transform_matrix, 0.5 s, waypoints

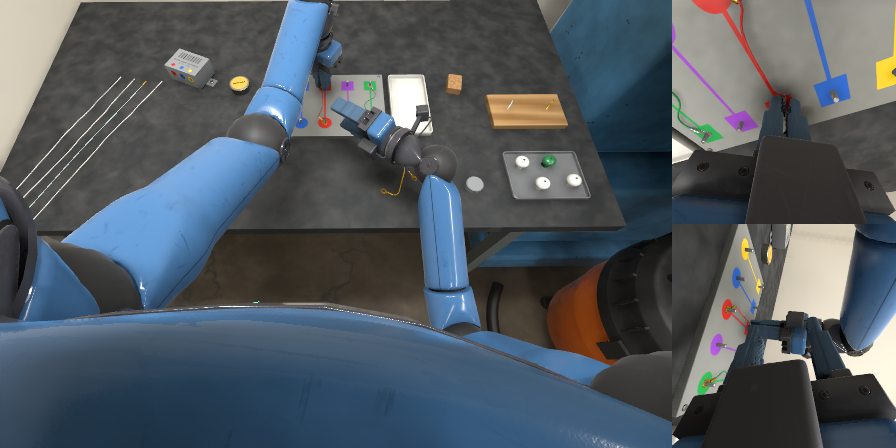R 560 78 116, 54 82 -17, -16 30 94, 50. L 731 158 31, 12 -4 -99, 41 91 1, 8. Camera 88 11 642, 39 7 -92, 17 -98 0
right matrix: -0.825 -0.162 0.541 0.560 0.482 0.296 0.824 0.078 -0.294 0.941 -0.166 0.116; gripper: 0.050
left matrix: -0.904 0.412 0.116 0.731 0.411 0.911 -0.039 0.158 -0.122 0.013 -0.992 0.031; gripper: 0.008

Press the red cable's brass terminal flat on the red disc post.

right matrix: -0.825 -0.162 0.541 0.560 0.482 0.296 0.824 0.077 -0.293 0.941 -0.166 0.116
left matrix: -0.907 0.420 0.032 0.732 0.420 0.907 -0.014 0.157 -0.035 0.001 -0.999 0.024; gripper: 0.009
